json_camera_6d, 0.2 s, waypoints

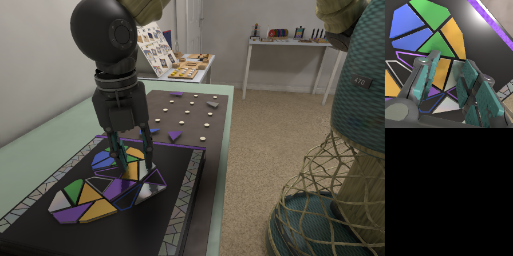R -117 57 416, 2 83 55, 97 -14 17, 38. Camera 1110, 0 -87 -50
{"arm": {"position": [-0.117, 0.057, 0.416], "rotation": [-0.223, -0.532, 0.817, 0.975, -0.141, 0.174], "gripper": 0.038}}

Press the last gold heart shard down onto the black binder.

{"arm": {"position": [-0.107, 0.055, 0.425], "rotation": [-0.225, -0.580, 0.783, 0.974, -0.167, 0.156], "gripper": 0.038}}
